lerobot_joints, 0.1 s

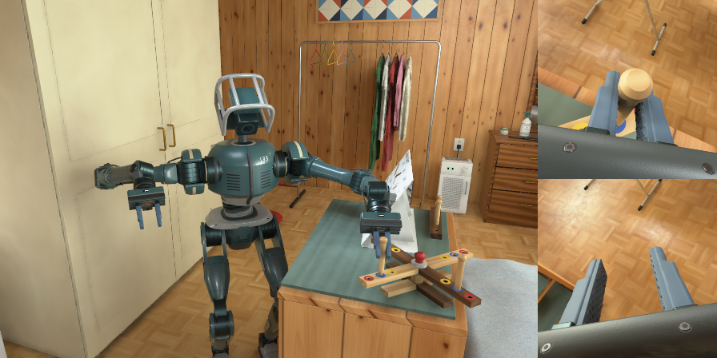R joints 103 104 -83 136 -105 58 33, 415 -379 1024, 81 7 -58, 8 -100 0, 41. L joints 83 36 -67 64 -107 50 4, 743 229 996, 76 -30 -57, -37 -93 0, 16. Torso joints 291. Base. Camera 1631 -344 1544, -91 26 -31, 27 96 -1
{"right_j1.pos": 103.2, "right_j2.pos": 103.8, "right_j3.pos": -82.6, "right_j4.pos": 135.8, "right_j5.pos": -105.1, "right_j6.pos": 58.3, "right_j7.pos": 33.1, "right_grip.pos": 38, "left_j1.pos": 83.3, "left_j2.pos": 35.8, "left_j3.pos": -66.7, "left_j4.pos": 63.5, "left_j5.pos": -107.4, "left_j6.pos": 49.5, "left_j7.pos": 4.0, "left_grip.pos": 14, "t1.pos": 290.7, "forward.pos": 0.0, "left.pos": 0.0, "turn_left.pos": 0.0}

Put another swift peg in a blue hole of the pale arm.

{"right_j1.pos": 103.2, "right_j2.pos": 103.8, "right_j3.pos": -82.6, "right_j4.pos": 135.8, "right_j5.pos": -105.1, "right_j6.pos": 58.3, "right_j7.pos": 33.1, "right_grip.pos": 38, "left_j1.pos": 83.2, "left_j2.pos": 35.9, "left_j3.pos": -66.8, "left_j4.pos": 63.6, "left_j5.pos": -107.5, "left_j6.pos": 49.3, "left_j7.pos": 4.0, "left_grip.pos": 13, "t1.pos": 290.7, "forward.pos": 0.0, "left.pos": 0.0, "turn_left.pos": 0.0}
